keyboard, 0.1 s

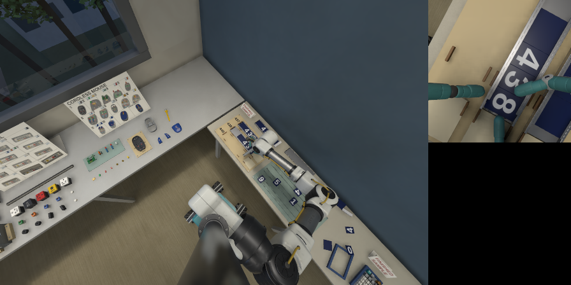R 245 1155 382, -17 98 8, 81 9 58, 46, tips 0 -29 167, 25 14 167, -26 14 168. Base. Camera 1144, 0 93 36, 100 0 0

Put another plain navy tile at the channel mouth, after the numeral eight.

-
